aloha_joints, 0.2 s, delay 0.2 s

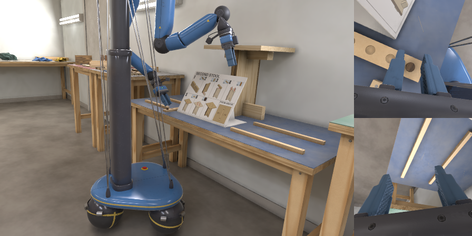R joints 48 -11 133 -1 -104 -2, 295 -461 1046, 19 -24 -95, 72 69 -3, 67. L joints -16 -30 81 56 -34 90, 214 68 754, 29 -57 -76, -89 -45 0, 28. Torso joints 822. Base. Camera -463 -1422 1089, 43 86 -26, 90 -44 4
[-0.285, -0.532, 1.418, 0.985, -0.596, 1.566, 0.30, 0.840, -0.191, 2.314, -0.018, -1.809, -0.042, 0.72, 0.822, 0.000, 0.000, 0.000]

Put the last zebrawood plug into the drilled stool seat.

[-0.290, -0.527, 1.408, 0.988, -0.591, 1.565, 0.30, 0.838, -0.191, 2.313, -0.019, -1.809, -0.040, 0.72, 0.822, 0.000, 0.000, 0.000]
